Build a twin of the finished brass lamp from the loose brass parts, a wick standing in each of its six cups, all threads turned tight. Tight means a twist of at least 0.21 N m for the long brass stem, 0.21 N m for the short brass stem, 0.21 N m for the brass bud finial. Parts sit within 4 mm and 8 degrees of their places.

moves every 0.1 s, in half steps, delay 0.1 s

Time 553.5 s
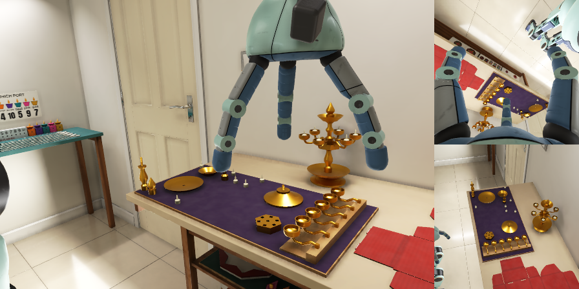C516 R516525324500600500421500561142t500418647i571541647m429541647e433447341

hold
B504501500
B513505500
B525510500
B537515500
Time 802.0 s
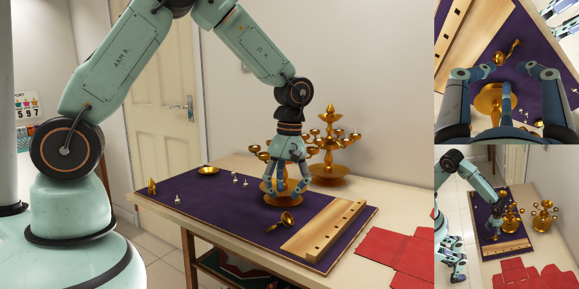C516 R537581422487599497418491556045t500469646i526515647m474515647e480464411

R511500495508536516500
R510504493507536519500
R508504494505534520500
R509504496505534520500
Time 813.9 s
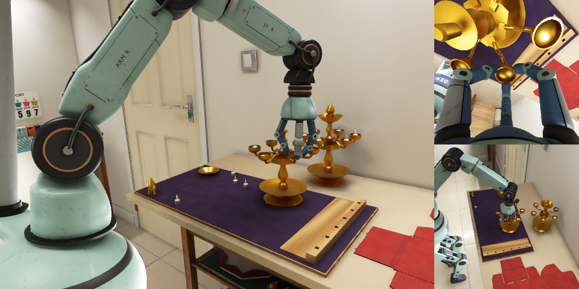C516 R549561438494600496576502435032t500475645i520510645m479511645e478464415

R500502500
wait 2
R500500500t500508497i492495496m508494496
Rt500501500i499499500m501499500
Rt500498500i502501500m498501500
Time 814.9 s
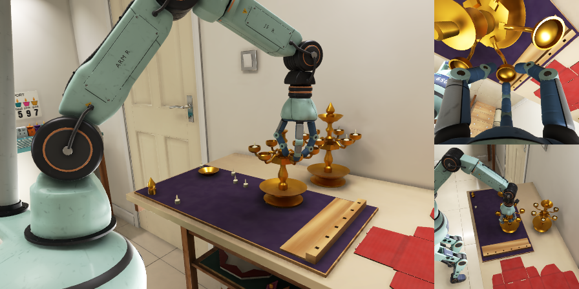C516 R549561438494600496576502435043t500469646i525513646m474514646e478464415

R496450506t500499501i502502501m498502501
R485430525500498500500
R475416545501498497500i501501500
R464410561501498497500
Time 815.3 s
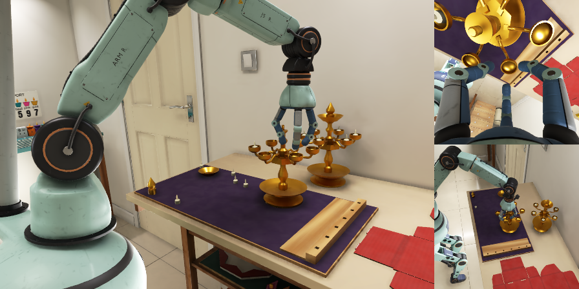C516 R547549442495600497577502436050t500467647i528516647m471517647e472460414

R458420570502498499500
R454458581502498499500
R448502588502498499500
R446538589502498499500
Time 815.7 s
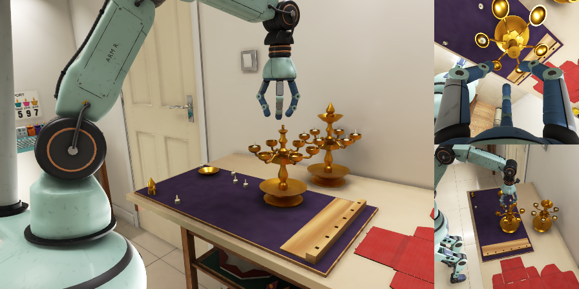C516 R537536458497600497577501437050t500467647i529516647m471517647e465458418

R447556586501498497500
R449564585503498497500
R450570583504498498500
R457582569504498498500
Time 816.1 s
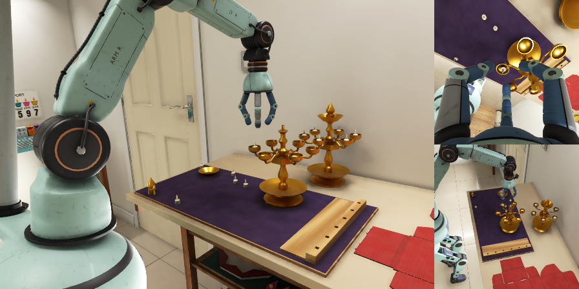C516 R526549477499600498578499438050t500467647i529516647m471517647e464461426

R465598554
R478610534504498498500
R489612518
R494612507
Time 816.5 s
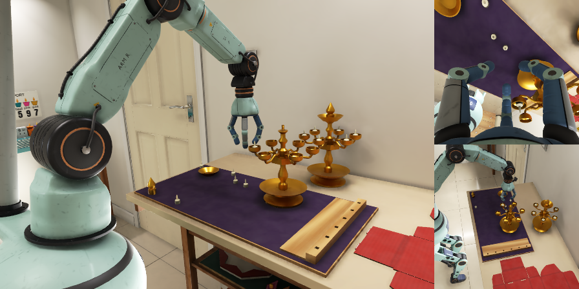C516 R520571488500600499579499439050t500467647i529516646m471517647e468468435

R498600501
R499578498501500497500
R499552498
R499526498
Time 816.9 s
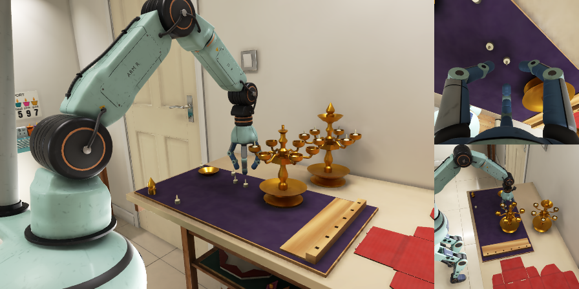C516 R519590488501600499579499439050t500467647i529516646m471517647e472475440

hold
hold
hold
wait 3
R500514500501500502500t500506500i496498500m505497500
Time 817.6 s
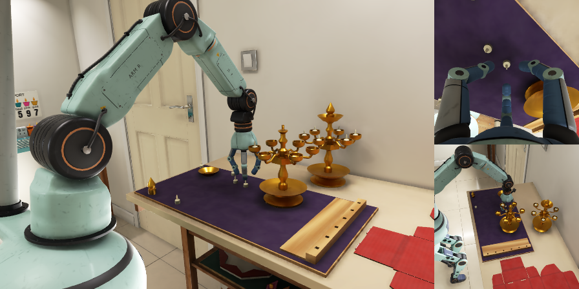C516 R519592488501600500579499439050t500467647i529516646m471517647e472475440

R502528499
R502530499t500506500i496498500m505497500
R500524500t500506500i496498500m505497500
R498512501t500506500i496498500m505497500
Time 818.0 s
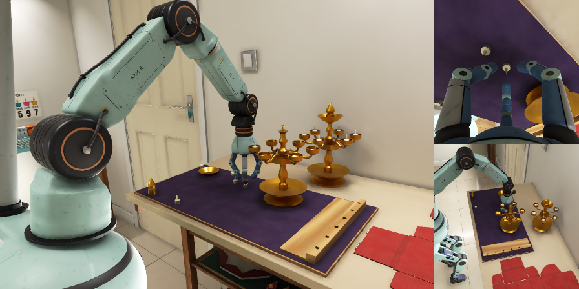C516 R519597488500600500579500439039t500474647i525514646m476514647e474478442

Rt500506500i496498500m505497500
R500500500t500506500i496498500m506497500
Rt500506500i496498500m506497500
Rt500506499i496497500m506497499
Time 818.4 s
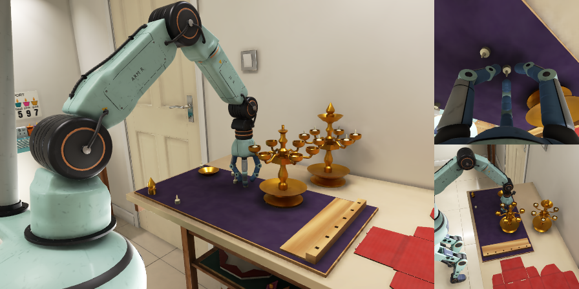C516 R519598488500600500579500439026t500482647i520512647m482510647e474478442

Rt500506500i496497500m506497499
Rt500505500i496497500m505497500
Rt500505500i496498500m504497500
Rt500505500i495498500m504497500
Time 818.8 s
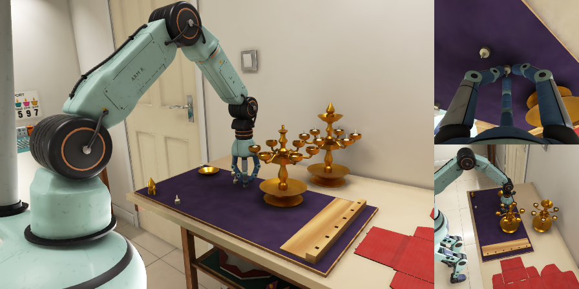C516 R519598488500600500579500439012t500489647i516509647m489507647e474478442

Rt500505500i495498500m505497500
Rt500505500i495497500m505497500
Rt500502500i495497500m505497500
Rt500500499i495497500m500500499
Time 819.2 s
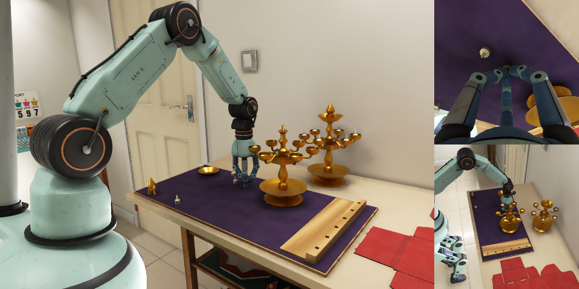C516 R519598488500600500579500439002t500493647i510506647m493504648e474478442

Rt500503499i498499499m503498498
Rt500507497i495497496m508495495
Rt500510495i492495494m512493493
R500496500
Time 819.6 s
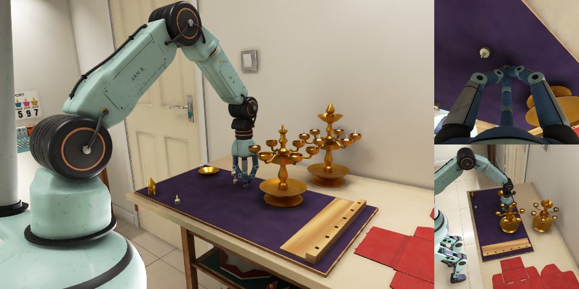C516 R519598488500600500579500439000t500494647i509505647m493504647e474478442

R500476500t500507496m510494494
R502450499i491495495
R508422498
R514404496
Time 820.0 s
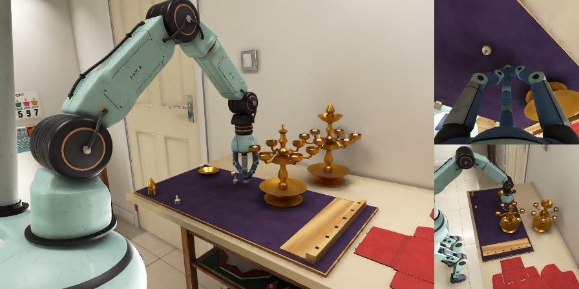C516 R519591488500600500579500439000t500495646i509505646m494503647e472473439

R519394493
R524392489t500508496i489494494m512494493
R533394487t500509495i488493493m514493492
R543400482t500510495
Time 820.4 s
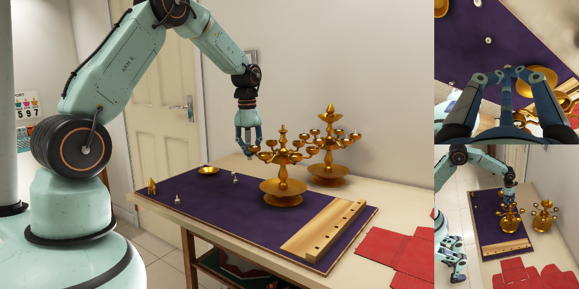C516 R524567486501600501579500439000t500495646i509505646m494503647e468466431

R555408477i487493492
R561422474
R557478476
R548534480
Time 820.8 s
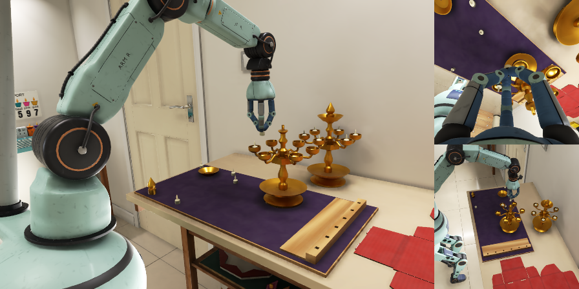C516 R536549481501600501579500439000t500496646i509505646m494503647e471466428

R528554489
R507546497t500506497i491495495m510496494
R498524501
R500508500
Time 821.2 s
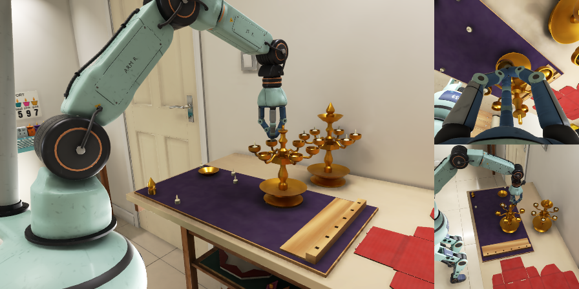C516 R541559479500600500579500439000t500495647i509505646m494503647e475469430

hold
hold
Rt500508496i489495494m511495494
Rt500508495i488494493m513494493
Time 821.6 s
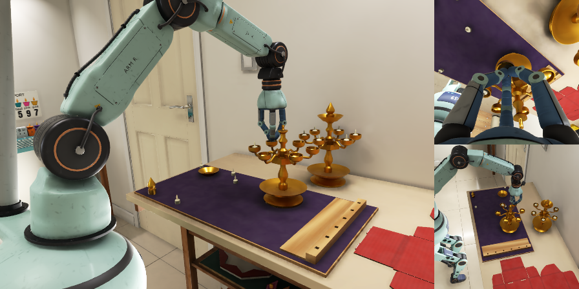C516 R541559479500600500579500439000t500495647i509505646m494503647e475469430

Rt500509495i487493492m514493492
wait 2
R496502500m514494492
R493502499
hold
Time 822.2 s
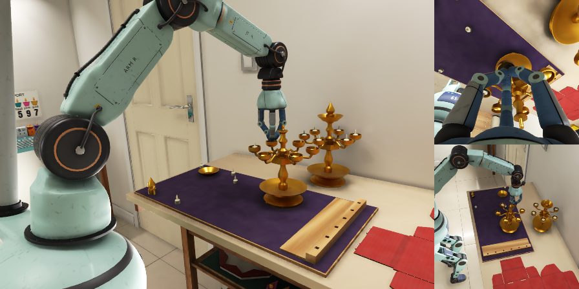C516 R540559479500600500579500439000t500495646i509505646m495503647e474469430

hold
hold
Rt500505497i493497496m507497496
Rt500501500i499500500m501500500
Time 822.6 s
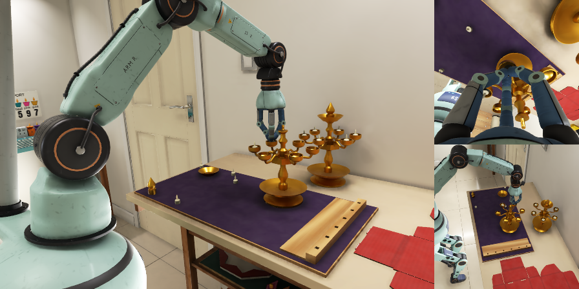C516 R540559479500600500579500439000t500495646i510505646m494503647e474469429

R500500500t500498500i502501500m498501500
R500496500t500496500i503502500m496502500
R500478500t500488499i509505499m490505499
R497458503t500483500i514508500m485508499
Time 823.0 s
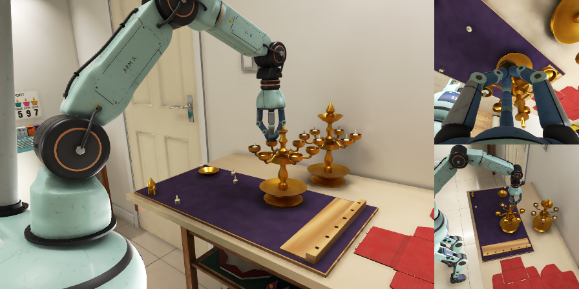C516 R540557479500600500579500439008t500490646i513507646m490506647e474468429

R475460518i509505500m489506500
R453478533t500493500i503502500
R441520539
R437562540i498499500
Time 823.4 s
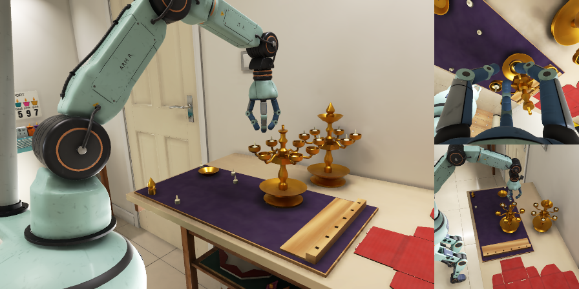C516 R531553484501600500579499439032t500477646i522512646m480511647e469465430

R442584540
R444590537
R445592534
R449588533
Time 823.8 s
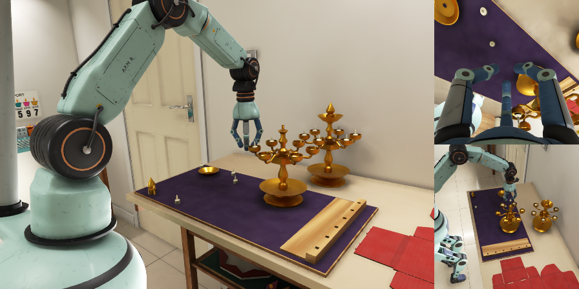C516 R519573493500600500579499439031t500477646i520511646m480512647e468469437

R454586530
R464578523
R477562513
R491544504
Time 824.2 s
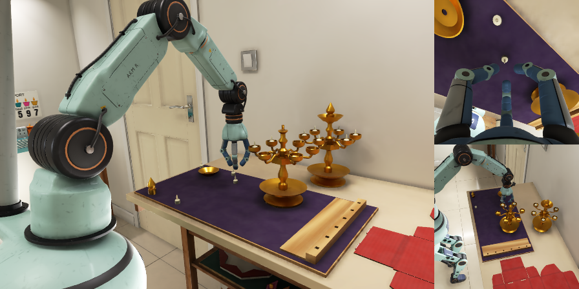C516 R511590498500600500579500439031t500477646i520511646m480512647e468475444

R498522501
R500506500500500500500
hold
hold
hold
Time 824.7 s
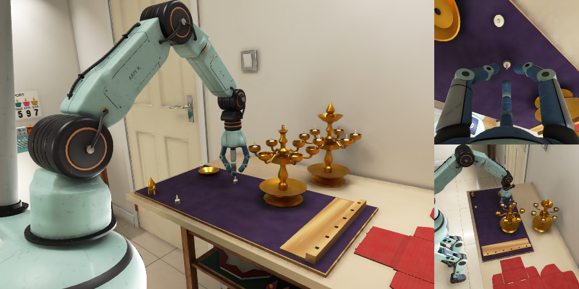C516 R511592498500600500579500439031t500477646i520511646m480512647e469476445

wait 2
R501514502t500504500i496498500m505498500
R501526502
R501528502t500504500i496498500m505497500
R500520500t500504500i496498500m505497499
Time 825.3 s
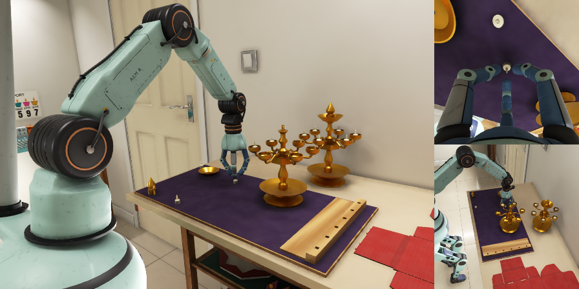C516 R511597499500600500579500439022t500480646i517510646m484510647e470479446

R499512498t500504500i496498500m505497499
Rt500504500i496498500m504497500
Rt500504500i496498500m504498500
Rt500504500i496498500m504498500
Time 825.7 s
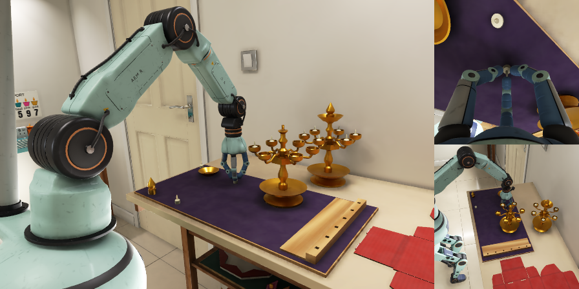C516 R511598498500600500579500439012t500485646i512507647m489506647e470480447

Rt500504500i496497500m504498500
Rt500504500i496497500m504498500
Rt500504500i496497500m504497500
Rt500504500i495498500m504497500
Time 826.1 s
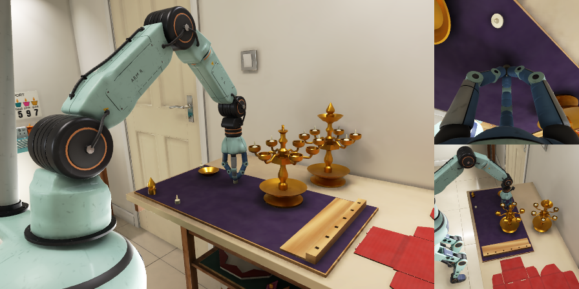C516 R511598498500600500579500439003t500490646i508504647m493504647e470480447

Rt500501500i499500499m501499499
Rt500503498i494497496m506497496
Rt500507496i490494493m510494493
Rt500509495i487492492m513493492
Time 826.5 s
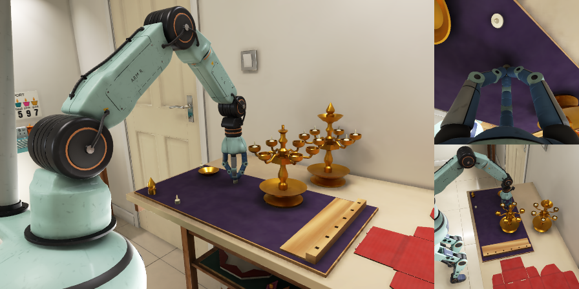C516 R511598498500600500579500439000t500491646i507504646m494503646e470480447

hold
Ri488494493
R501496502
R503474501
R507448497
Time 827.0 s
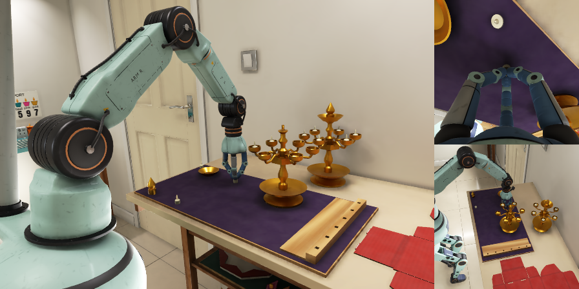C516 R511596499500600500579500439000t500492646i507504646m494503646e470478446

R523428487
R539414480
R550404475
R555402472
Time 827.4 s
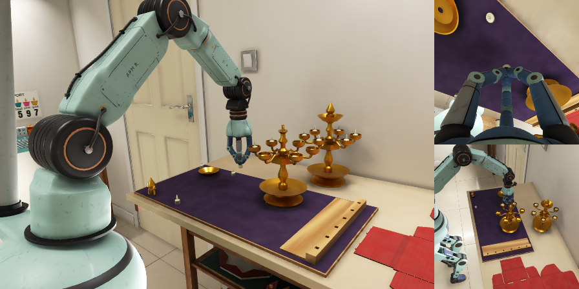C516 R519577494500600500579500439000t500492646i507504646m494503646e469471439

R557404471
R557404471t500509495i489492493m511494493
R557404471
R560408468i491490493m508494494
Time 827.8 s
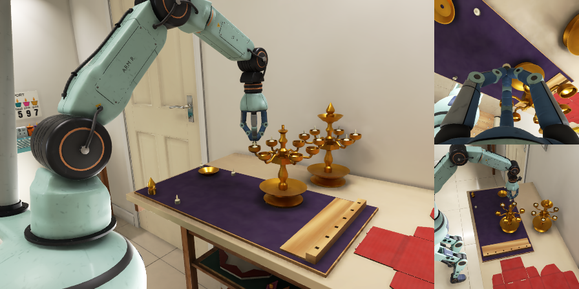C516 R531556488500600500579500439000t500491646i506505646m496503645e470467432

R569428464
R584452457
R593488453
R594514450
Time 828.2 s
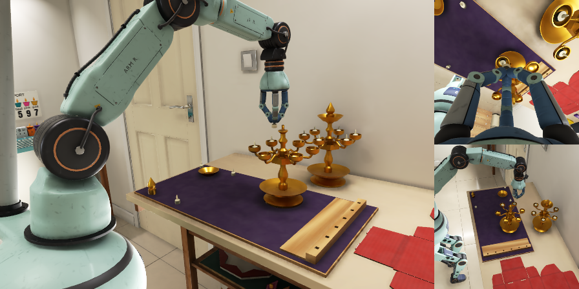C516 R548545478500600500579500439000t500491646i506504646m496502645e478471429

R575542458
R551560472
R525558488i492490493m507495495
R507546497t500507496i495492496m503497498
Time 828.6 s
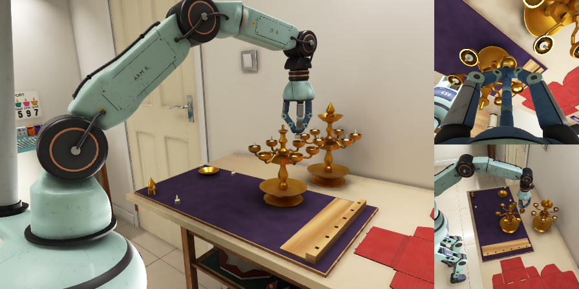C516 R561555472500600500579500439000t500491646i506504646m496502645e487479429

R498526501
R498508501t500508496i495492496
Ri494491495m505497497
Rt500510495i493490494m506496497
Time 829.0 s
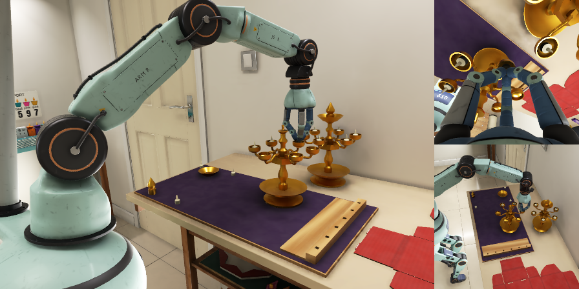C516 R561558472500600500579499439000t500491646i507504646m496503645e487480429

Ri492489493m507495496
Rt500511494i491489493
Rt500510495
hold
hold
R500500500
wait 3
R500500500t500511494i492489493m505496496
hold
hold
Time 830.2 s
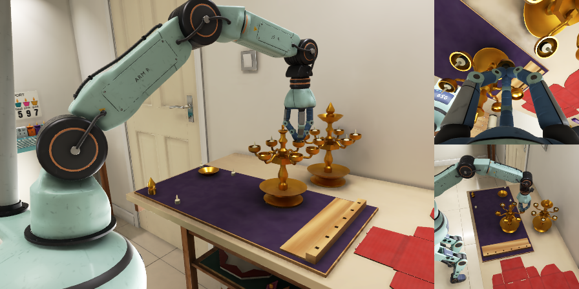C516 R561558472500600500579500439000t500491646i507503646m496502645e487480429

Ri493489493m504496496
Rt500507496i495493495m502497498
R500502500t500502499i500498499m500499500
R498504501t500498500i503501500m498501500
Rt500496500i505502500m496502500
R500496500t500494500i507503500m493503500
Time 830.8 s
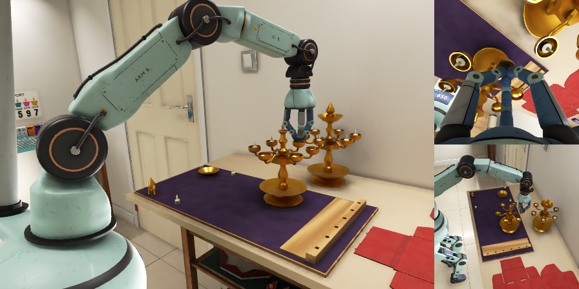C516 R560558472500600500579499439002t500489646i508504646m494503645e487480429

R500474500t500486500i514507501m485508501
R494452507t500490500i511506501
R472446526i507505500m491506501
R449456548i502502500
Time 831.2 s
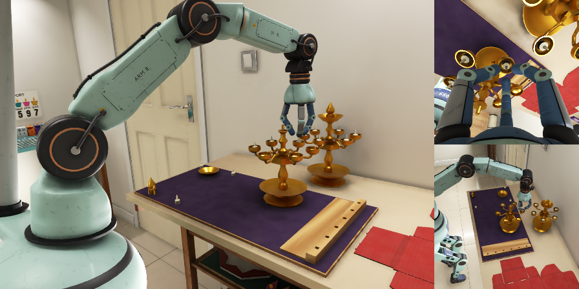C516 R559551473501600500579499439029t500477646i520510646m481510646e485477429

R429478566i500501500
R421504572i499500500m500501500
R422528574
R425548570
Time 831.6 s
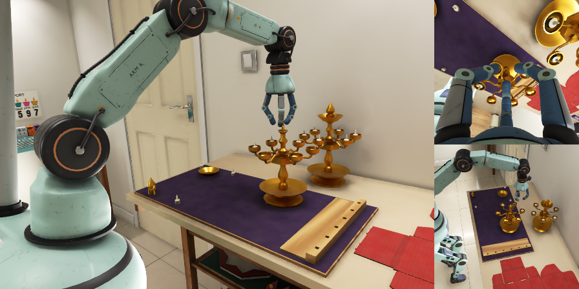C516 R544549487501600499579499439032t500476646i521512646m479512646e476474435

R429564566
R433572560
R437578558
R437580558
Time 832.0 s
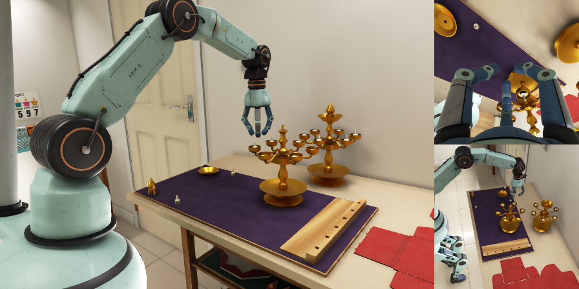C516 R529563501501600499579499439031t500476646i521511646m479512646e472476442

R437578558
R438576555
R446574549
R455570541
